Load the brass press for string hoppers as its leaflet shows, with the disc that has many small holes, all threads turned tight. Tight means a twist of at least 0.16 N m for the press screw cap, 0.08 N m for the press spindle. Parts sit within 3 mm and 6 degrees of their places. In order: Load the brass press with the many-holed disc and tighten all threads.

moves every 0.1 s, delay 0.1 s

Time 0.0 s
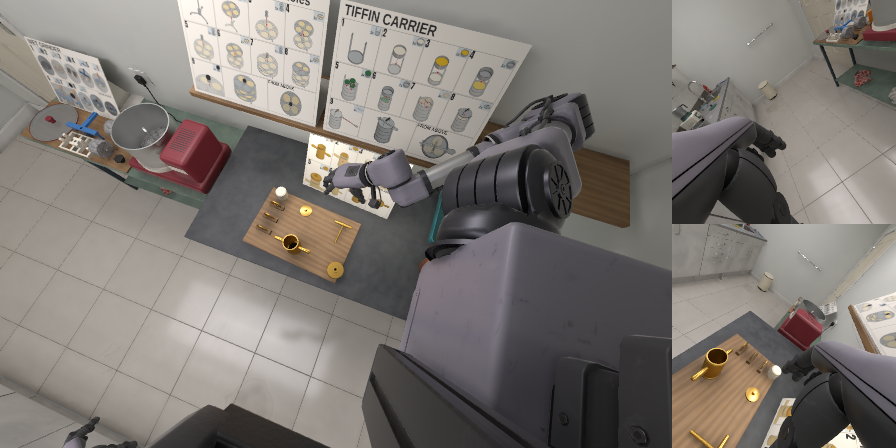C572 R506676331500600500406500533096t515488623i526605624m505606625r484606622l460602603e605600333 L362686173500600500594500467096t515512623i526395624m505394625r484394622l460398603e465639158

hold
B500505502
B499516506
B498532512
B498545517
B498555521
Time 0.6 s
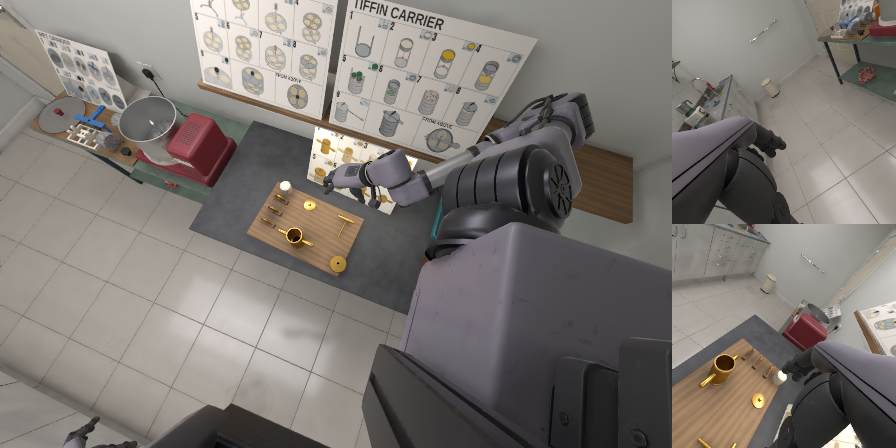C572 R504675327500600500406500533096t515488623i526605624m505606625r484606622l460602603e605599331 L361686169500600500594500467096t515512623i526395624m505394625r484394622l460398603e464639157

B497558522
B497556521
B497547518
B498534513
B499519507
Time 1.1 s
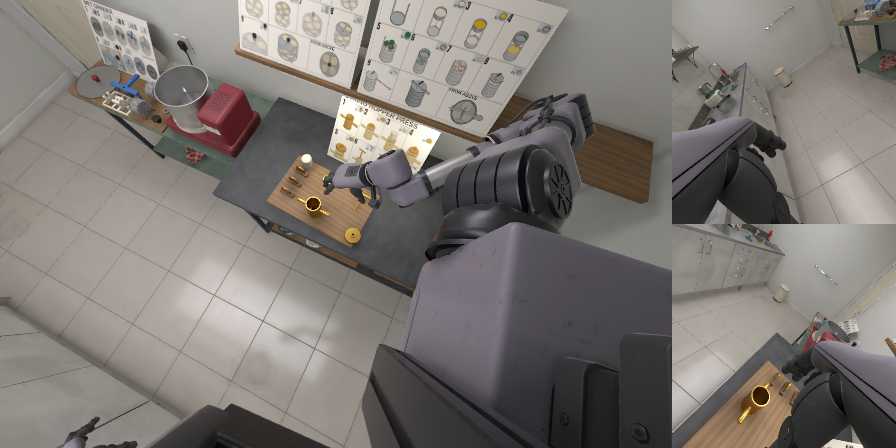C571 R506675330500600500406500535096t515488623i526605624m505606625r484606622l460602603e607598333 L360684175500600500594500465096t515512623i526395624m505394625r484394622l460398603e463638161

hold
hold
hold
hold
hold
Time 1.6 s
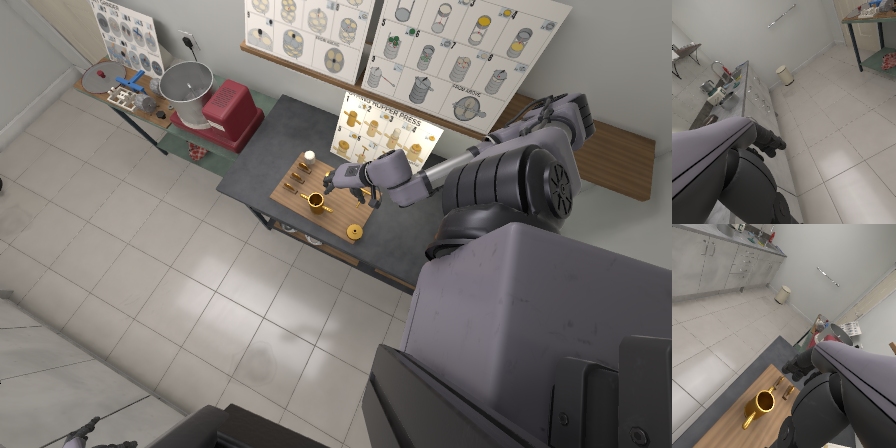C572 R507673331500600500406500534096t515488623i526605624m505606625r484606622l460602603e607597333 L363683174500600500594500466096t515512623i526395624m505394625r484394622l460398603e466636159

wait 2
Rm500493500r500499500
Rm500467494r502480500l502492504
Rm500445473r504448487l508464505
Ri500499500m500450457r505438457l512440485
Rm500473461r503459448l510447457
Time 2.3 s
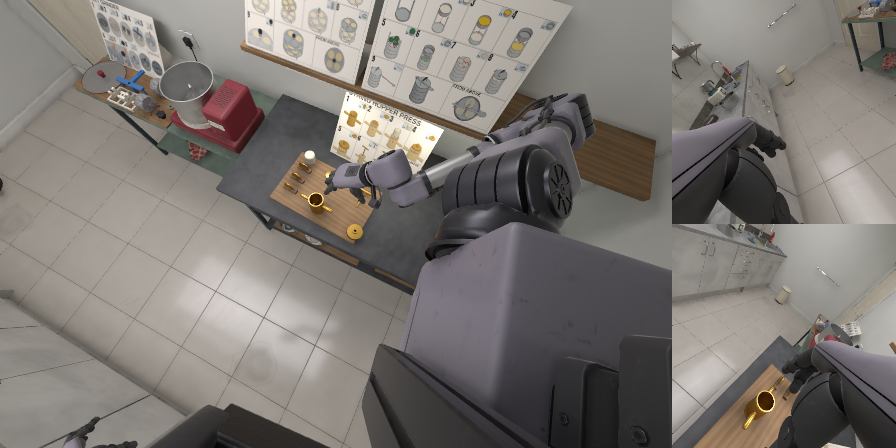C572 R507673331500600500406500534085t515488623i526605624m505571617r486581621l463589609e607597333 L363683174500600500594500466096t515512623i526395624m505394625r484394622l460398603e466636159

Rr500487462l505474455
Ri500501500m500498493r500499484
Rm500499495r500500495l500501491
R499501502t500501500i499494501l500501496
R493503509500501500500t500505501i499490501m500500497r500500499
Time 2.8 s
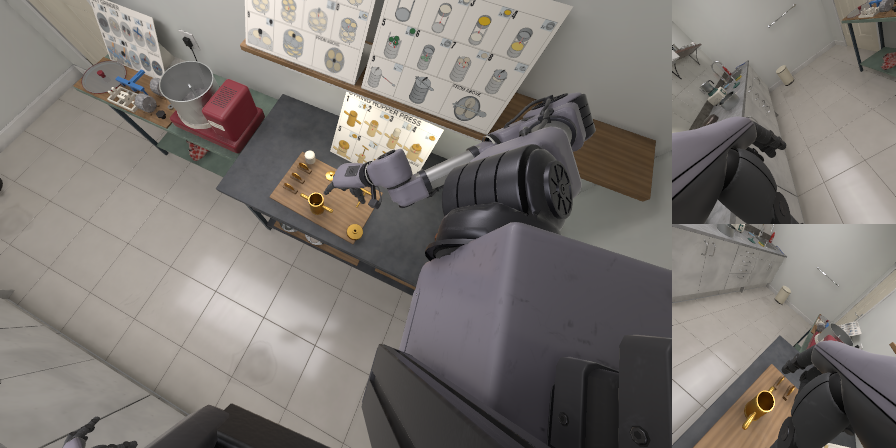C572 R507673331500600500406500534072t515488623i526605624m505544577r489540567l473537562e607597333 L363683174500600500594500466096t515512623i526395624m505394625r484394622l460398603e466636159

R485506517500503500500t500508501i499488500
R475511528500505500500t500510501i499490500
R469515535500505501500t500510500i499490500
R465515540500506501500t500511500i500494500
R465515540500506501500t500501500i500498500
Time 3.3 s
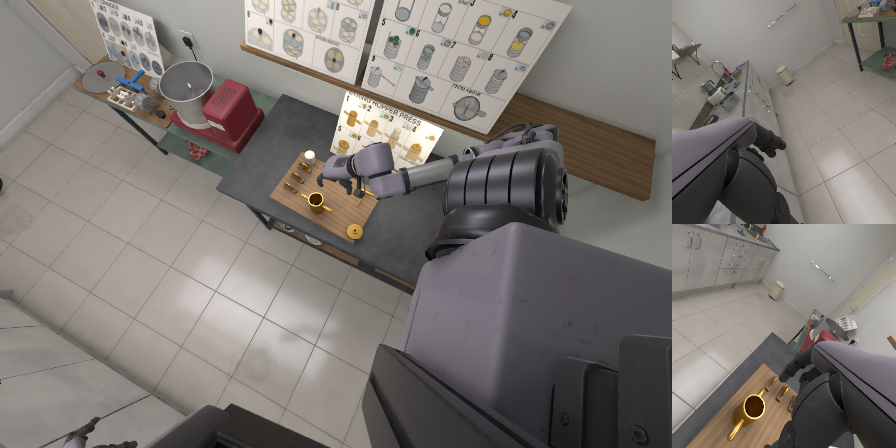C572 R496678344499600499408500540049t515501624i524587626m505544574r489540566l473538560e597617326 L363683174500600500594500466096t515512623i526395624m505394625r484394622l460398603e466636159

R464516541500506501500t500512501i499488500m500500498r500500498l500500499
R465516541500506500500t500502500i500498500m500500499r500501500l500500499
R464516542500507500500t500503500m500500501l500500501
R465516541500507501500t500500499m500500501r500500501l500500501
R466516541501506501500t500501500
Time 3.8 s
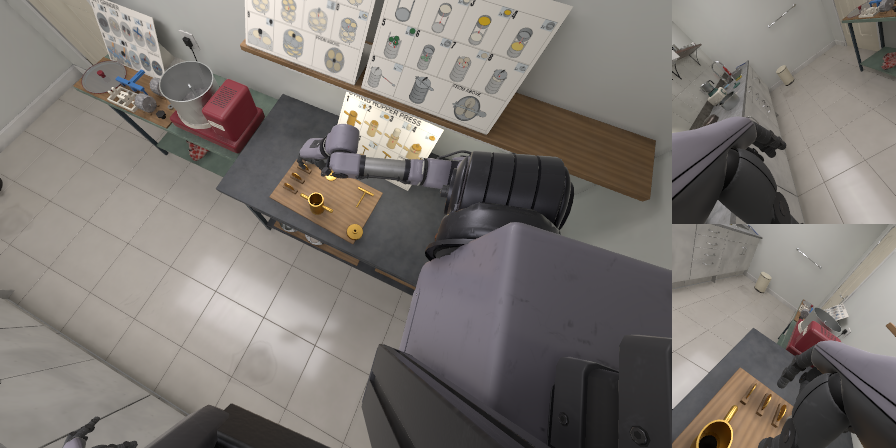C572 R477687366498600497414500550040t515508625i524583625m505543574r489541566l473538560e571634323 L363683174500600500594500466096t515512623i526395624m505394625r484394622l460398603e466636159

R465516542501506500500
R466516540501506500500
R468515538501506501500
R474513532501506501500
R482508523501504500500
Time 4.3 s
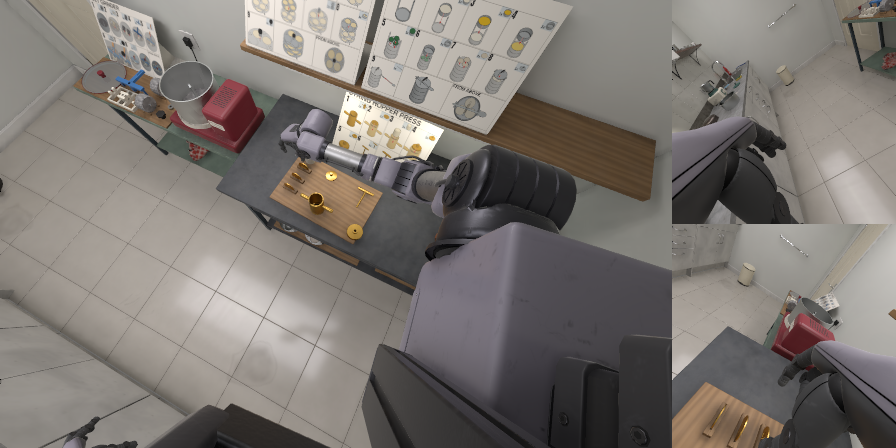C572 R461695385497600497419499558040t515509625i524584625m505544574r489540566l473538560e547637324 L363683174500600500594500466096t515512623i526395624m505394625r484394622l460398603e466636159

R492505512
R498502505501501500500
hold
hold
hold
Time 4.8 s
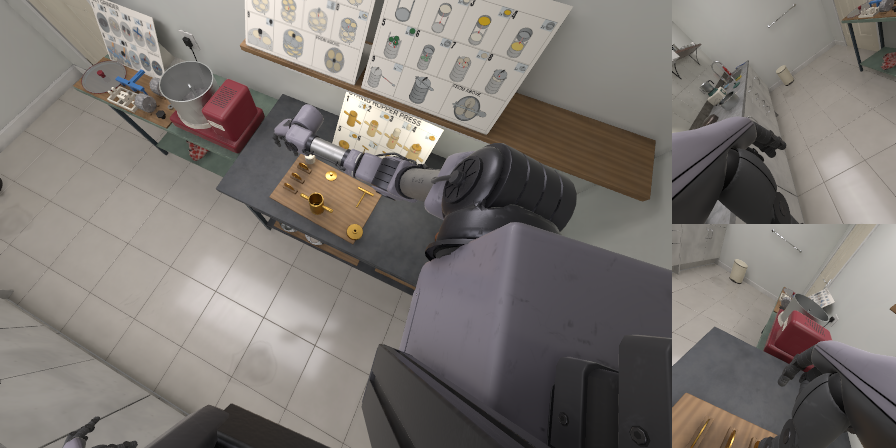C572 R455697391497600497421499561040t515509625i524584625m505544574r489540566l473538560e537636325 L363683174500600500594500466096t515512623i526395624m505394625r484394622l460398603e466636159

hold
R501500500
R501500501
hold
hold
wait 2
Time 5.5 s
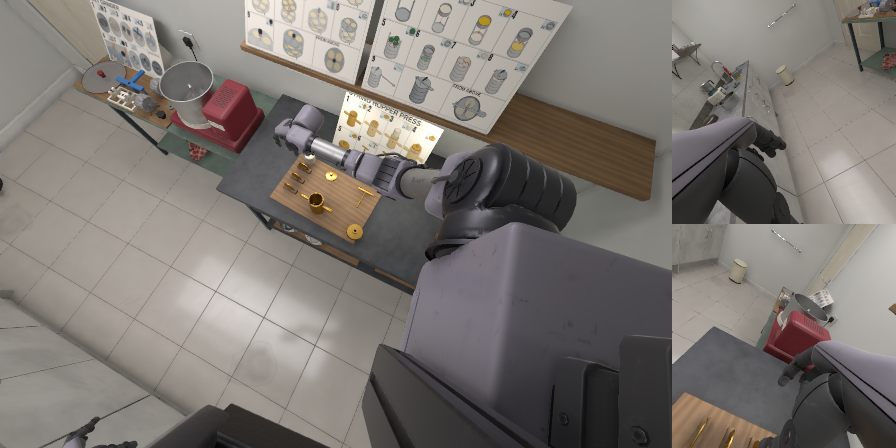C572 R456697391497600498421499561040t515509625i524584625m505544574r489540566l473538560e537636325 L363683174500600500594500466096t515512623i526395624m505394625r484394622l460398603e466636159

R500503500e500504500 L500503500e500503500
R500509500e500510500 L500509500e500509500
R500516500e500516500 L500516500e500516500
R500522500e499521499 L500522500e500520500
R500527500e498523499 L500527500e500522501
R500526500e498522499 L500526500e500522501
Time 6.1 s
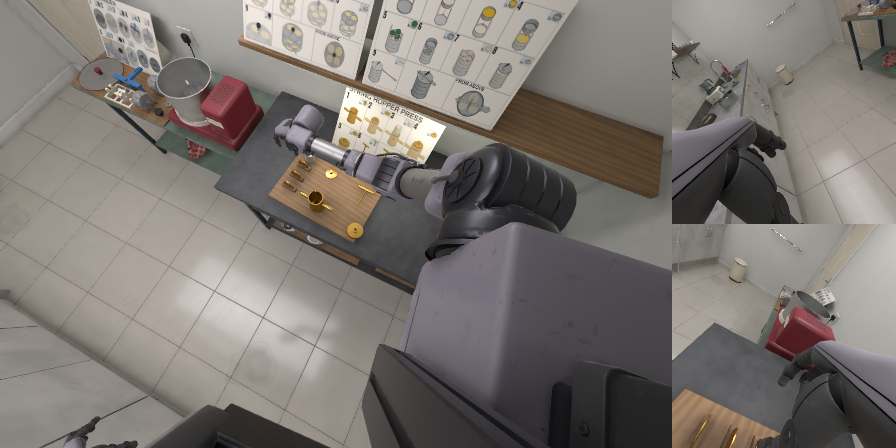C572 R455700393497600498420499560040t515509625i524584625m505544574r489540566l473538560e537639328 L364687175500600500594500467096t515512623i526395624m505394625r484394622l460398603e467639161

R500523500e500522499 L500523500e500522500
R500522500e500522499 L500522500e500522500
R501523499e500522499 L500522500e500521500
R500521499e500522500 L500521500e500521500
R500519500e501521500 L500519500e500521500
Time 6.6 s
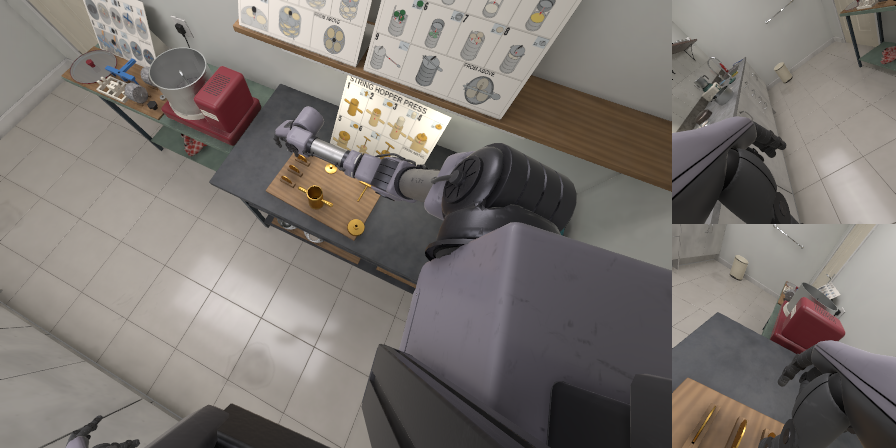C572 R453702390497600498421499561040t515509625i524584625m505544574r489540566l473538560e533640323 L359688174500600500594500465096t515512623i526395624m505394625r484394622l460398603e462640159

R500521501e500522500 L500521500e500522500
R500522500e500522500 L500521500e500522500
R500522500e500522500 L500522500e500522500
R500521500e500522500 L500521500e500522500
R500522500e500522500 L500522500e500522500
